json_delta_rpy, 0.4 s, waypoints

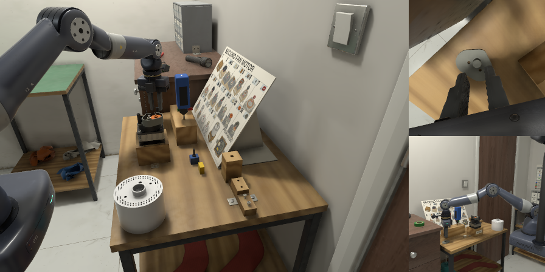R 466 516 53, 0 1 -100, 91 -41 0, 22. Base. Camera 435 -463 468, 20 85 -50, 97 -23 -1

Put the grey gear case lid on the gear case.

{"arm": {"position": {"x": 2.9, "y": 2.0, "z": -34.3}, "rotation": {"roll": -0.1, "pitch": 0.0, "yaw": 0.0}, "grip": 0.22}, "base": {"forward": 0.1, "left": 0.2, "turn_left": 0.0}}
